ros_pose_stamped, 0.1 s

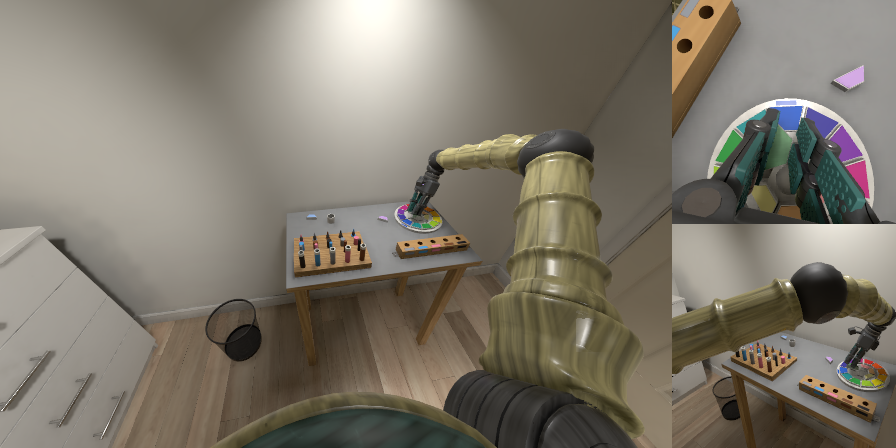R 730 -730 81, -9 39 -92, 99 -8 -13, 22. Camera 128 -40 667, 71 -34 -62, -43 -90 0
pose: {position: {x: 0.7298, y: -0.7296, z: 0.0807}, orientation: {x: -0.729, y: -0.653, z: -0.100, w: 0.180}}
gripper: {position: 0.0216}

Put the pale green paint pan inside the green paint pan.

pose: {position: {x: 0.7196, y: -0.7581, z: 0.0704}, orientation: {x: -0.782, y: -0.589, z: -0.111, w: 0.173}}
gripper: {position: 0.0119}
